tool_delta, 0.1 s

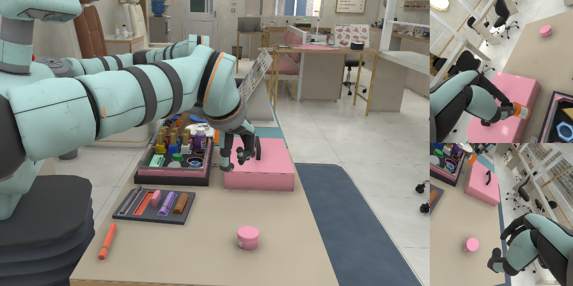R 43 274 604, 0 100 0, 61 0 79, 11, tips 14 23 90, 15 56 92, 5 37 62. L 20 304 987, -7 100 -1, -86 -5 51, 1, tips 12 -25 104, 14 -44 106, 5 -34 54. Base. Camera 466, 1 35 94, 100 -2 0

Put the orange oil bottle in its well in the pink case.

R500500500500500500499t500499500i500500500m500500500 L471542500497502502499t502489497i502511496m500500500 B500500500
